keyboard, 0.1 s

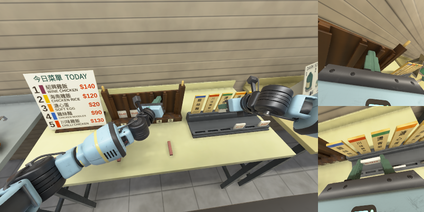R 310 386 398, -7 75 66, 99 -1 12, 51. L -1 398 464, 36 10 93, 89 -34 -30, 0. Base. Head -7 44. Camera 1363, 0 69 72, 100 0 0

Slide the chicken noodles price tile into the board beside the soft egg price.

R> a23 r7 w1 x11
